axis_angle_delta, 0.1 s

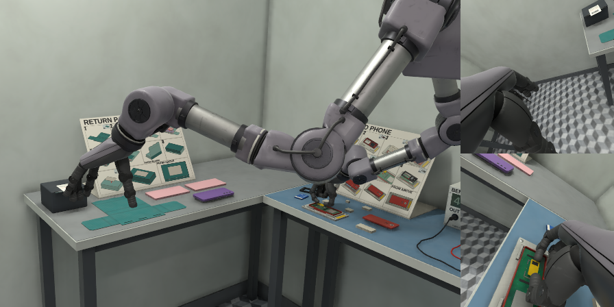R 288 -406 18, 5 7 -100, 80 -60 0, 10, tips 15 28 109, 22 62 110, 5 44 71, -11 40 63, -27 38 57. L 592 425 266, 0 0 -100, -100 0 0, 96, tips 15 12 123, 26 -105 124, 5 -106 125, -16 -106 122, -40 -102 103. Base. Camera 45 1195 607, 34 -91 -25, -93 -36 4

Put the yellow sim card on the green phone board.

right position: 0.0 -0.1 -0.3; rotation: 0.62 0.33 0.71 0.7; gripper: 0.7; thumb: 0.0 0.2 -0.1; index: 0.0 -0.2 -0.1; middle: 0.0 0.0 0.0; ring: 0.0 0.0 0.0; little: 0.0 0.0 0.0
left position: 0.0 0.0 0.0; thumb: 0.0 0.0 0.0
base: 0.0 0.0 0.0
